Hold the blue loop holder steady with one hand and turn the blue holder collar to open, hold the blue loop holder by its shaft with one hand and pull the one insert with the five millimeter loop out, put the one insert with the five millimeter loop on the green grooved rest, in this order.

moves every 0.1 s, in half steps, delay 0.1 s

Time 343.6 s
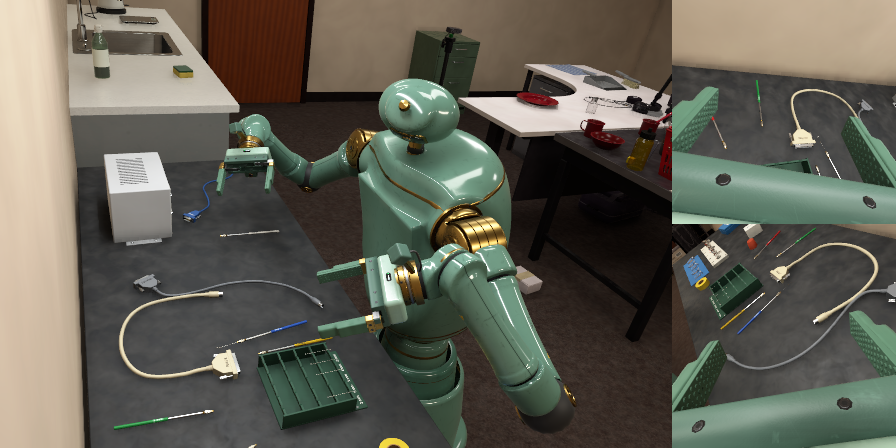C529 R458655557502541409402520506110e498679644 L508635427407537500494487599110e607668417

hold
R503496501e500492504 L503496501
R503486501e503474514 L503486501e503486501
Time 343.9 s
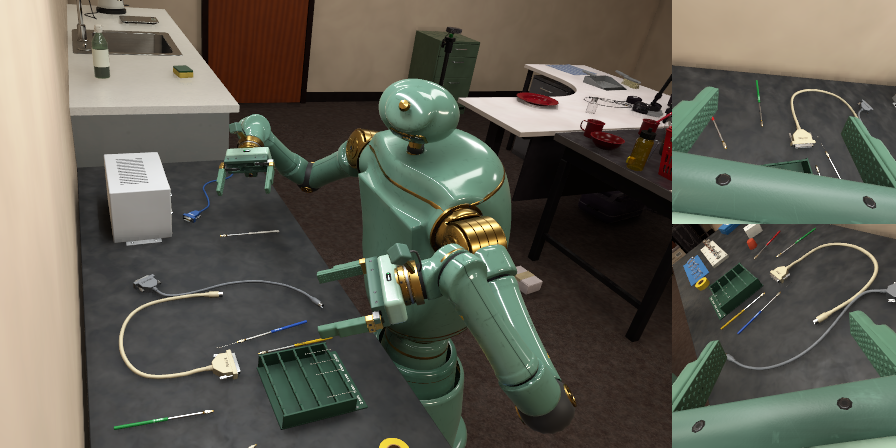C529 R458654557502541409402520506110e498679644 L508635427407537500494487599110e607667417

R503474501e507454521 L503472501e507472501
R503462501e508440523 L504462503e510458501
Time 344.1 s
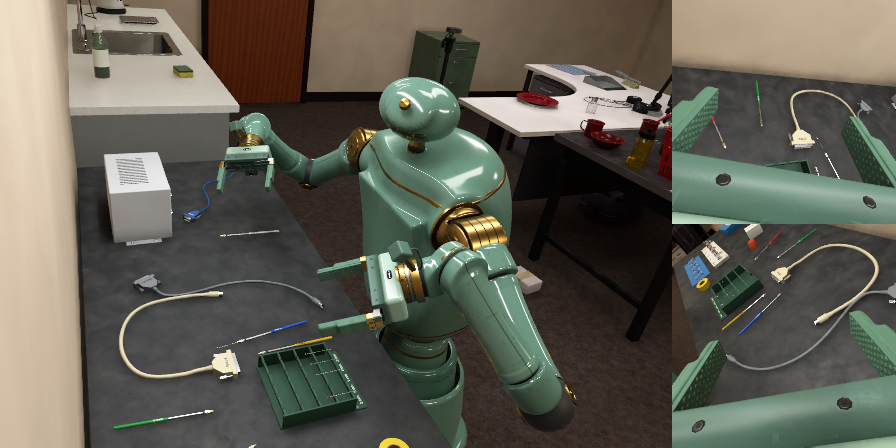C529 R458652557502541409402520506110e499674646 L508632427407537500494487599110e608664416

R503454501498500501500e507434521 L504454503498500501500e512450500
R503444501e503428519 L503444501e509440495
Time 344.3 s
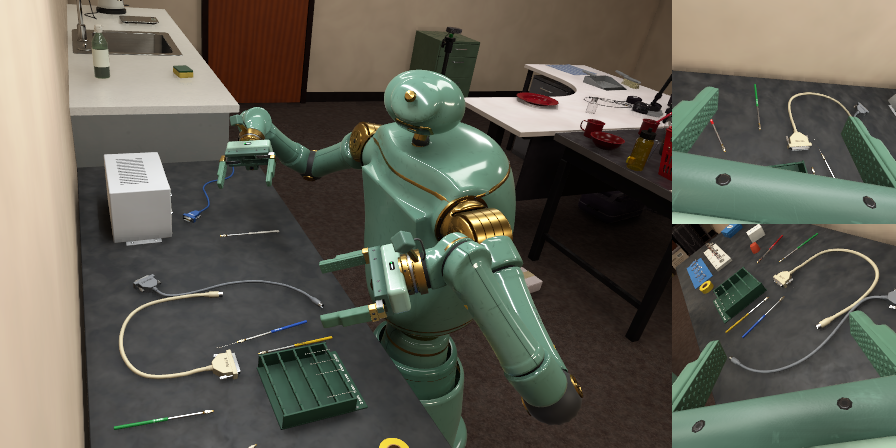C529 R458647557502541409402519506110e499667648 L509627428407537499494487599110e609659416

R503446501e502432515 L500446500e507442496
R501452502501500502500e503438510 L500452500e509446500
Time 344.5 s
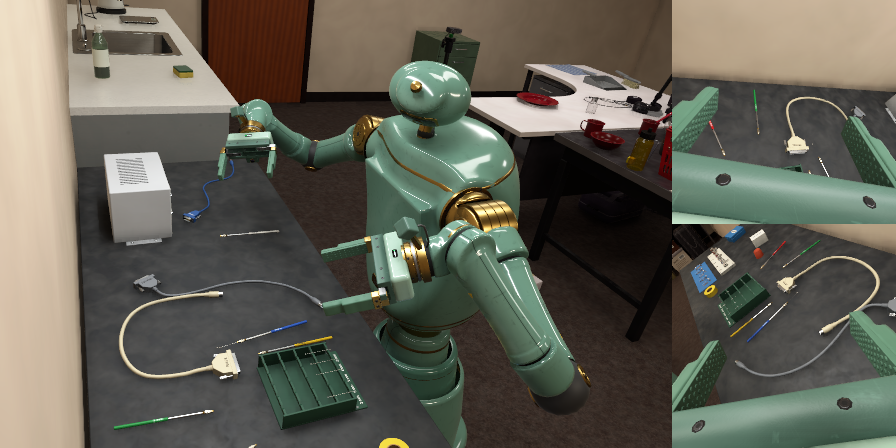C529 R459641557502541409402519506110e499660650 L509621428407537499494488599110e609653416

R500454500e505440509 L500454500e510448501
R500454500500500500500e505440509 L503454501e510448501
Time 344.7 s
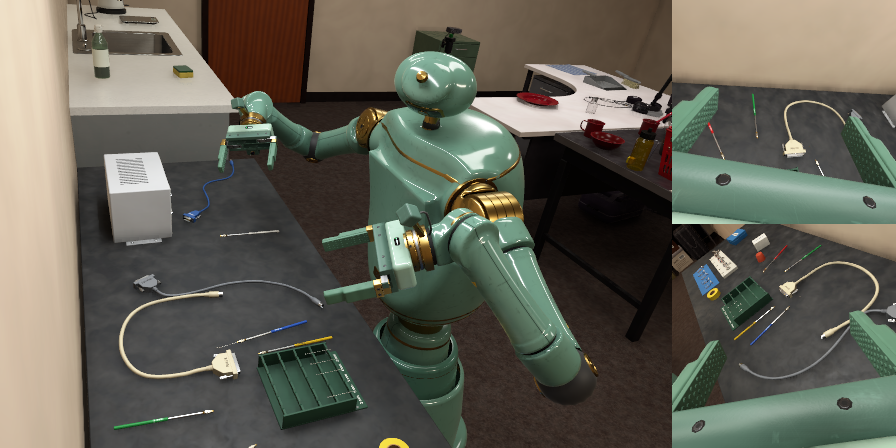C529 R459636557502541409402519506110e500654651 L508617428407537499494488599110e610647416

R500454500e504442507 L503454501e510448501
R500454500e504444507 L500456500e509448500
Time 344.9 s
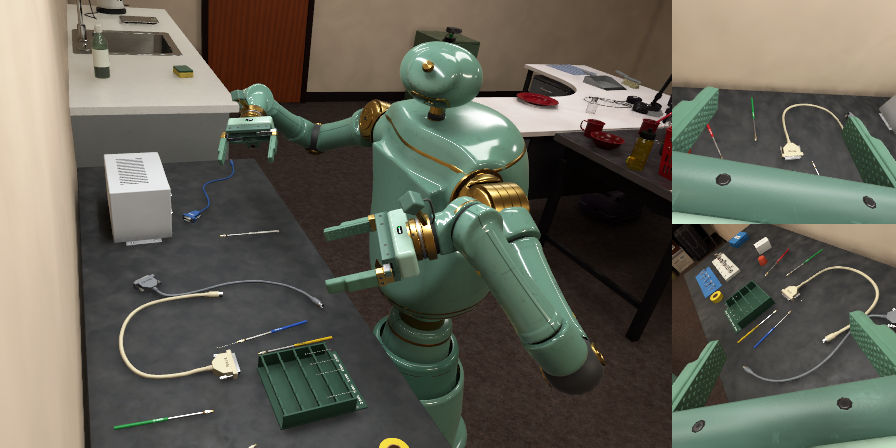C529 R458632557502541409402519506110e500648651 L509612428407537499494487599110e611642416

R502458499e506446506 L500458500e507452501
R500458500e506446506 L500456500e507452501
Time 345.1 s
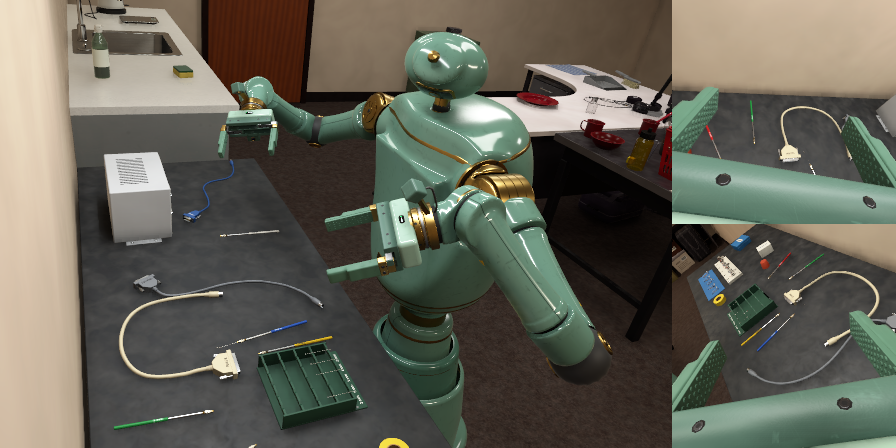C529 R458627557502541409402519506110e501642652 L509607427407537499494488599110e612636416

R501456502e505446504 L500456500e508450502
R501454502e503444505 L500454500e507446501
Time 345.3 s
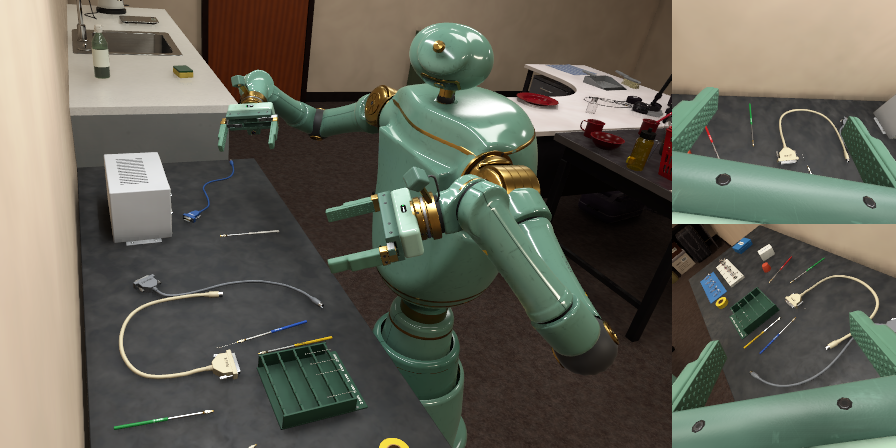C529 R458623557502541409402519506110e501636652 L509603427407537499494488599110e613631416

R500456500500500500500e503444505 L500456500e507450501
R499460498e502448504 L500458500e508452502
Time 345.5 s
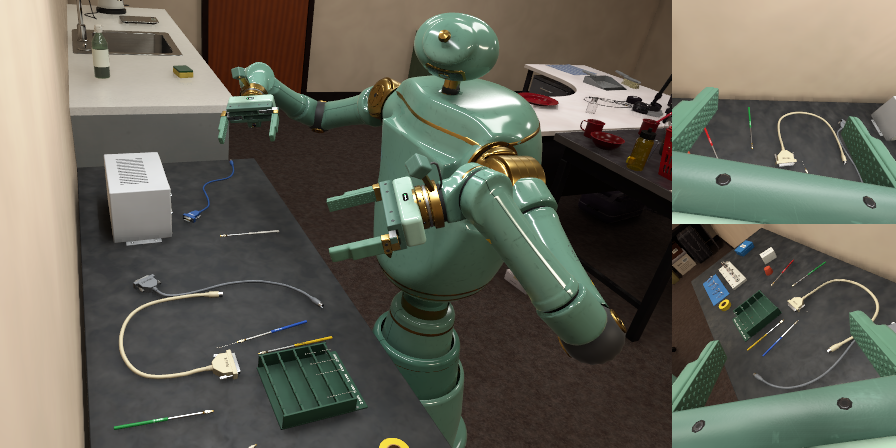C529 R458618557502541409402519506110e501630653 L508598427407537499494488599110e613625416

R502458499e504446503 L500458500e507450501
R500458500e503446505 L500458500e507452501
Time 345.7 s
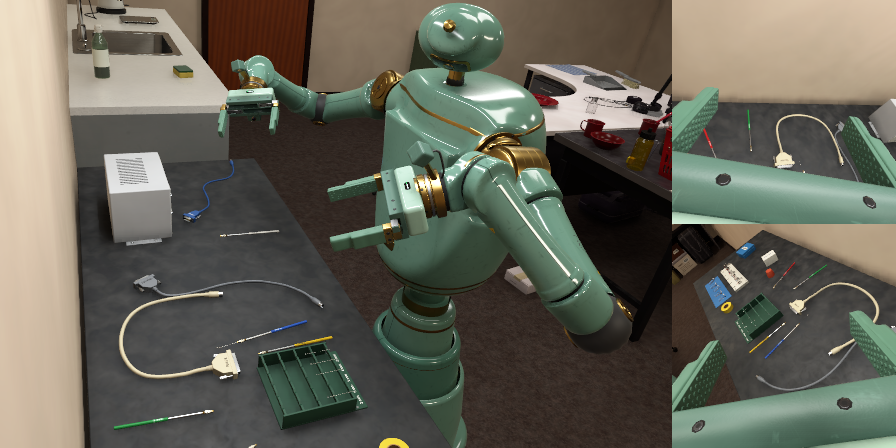C529 R458614557502541409402519506110e502625653 L508594427407537499494488599110e614620416

R500460500500500500500e503446505 L500460500502500499500e505454502
R500464500e505448504 L500464500e506456503
